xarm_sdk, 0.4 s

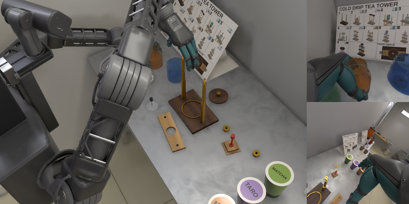R 530 -144 1265, 4 3 -100, -5 -100 -4, 96, tips 15 -12 123, 21 106 124, 4 106 125, -13 107 122. L 731 244 847, 13 -48 -87, -97 -26 0, 79, tips 15 1 124, 21 -93 125, 4 -94 125, -12 -94 122. Base. Camera -23 -696 2010, 38 50 -78, 73 -68 -8
right.set_servo_cartesian([530.0, -144.4, 1265.0, -177.9, -2.2, -3.1])
right.set_gripper_position(850)
right.move_thumb(14.9, -12.0, 123.1)
right.move_index(21.1, 105.6, 124.2)
right.move_middle(3.9, 106.3, 125.3)
right.move_ring(-12.6, 106.7, 121.6)
left.set_servo_cartesian([731.5, 243.6, 846.9, 179.9, -29.9, -74.8])
left.set_gripper_position(703)
left.move_thumb(15.3, 0.7, 124.1)
left.move_index(20.9, -93.0, 125.4)
left.move_middle(4.1, -94.4, 125.2)
left.move_ring(-12.4, -94.5, 121.5)
base.move(0.0, 0.0, 0.0)

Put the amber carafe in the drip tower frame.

left.set_servo_cartesian([731.5, 243.5, 847.0, 179.9, -29.9, -74.9])
left.set_gripper_position(547)
left.move_thumb(15.3, -21.0, 124.7)
left.move_index(21.0, -82.1, 126.4)
left.move_middle(4.1, -88.5, 125.2)
left.move_ring(-12.4, -87.6, 121.5)
base.move(0.0, 0.1, 0.0)
